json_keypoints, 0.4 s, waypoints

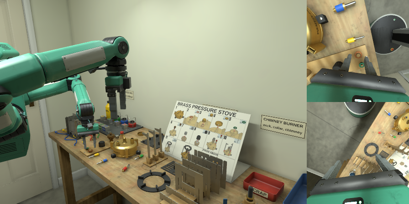R 402 -533 352, -1 0 -100, 65 76 -1, 110. L 423 -72 45, -1 -1 -100, -94 34 1, 40. Base. Camera 101 -1189 548, 55 80 -23, 82 -57 -4
{"right": {"points": [403.2, -533.0, 472.4, 359.7, -582.6, 352.9, 444.0, -483.6, 351.8]}, "left": {"points": [424.5, -70.7, 165.0, 395.2, -61.4, 45.2, 451.8, -81.9, 44.9]}, "base": [0.0, 0.0, 0.000]}

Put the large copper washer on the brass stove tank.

{"right": {"points": [403.2, -533.1, 472.3, 359.7, -582.7, 352.8, 444.1, -483.8, 351.8]}, "left": {"points": [422.0, -72.6, 145.3, 392.8, -63.2, 25.5, 449.3, -83.8, 25.2]}}
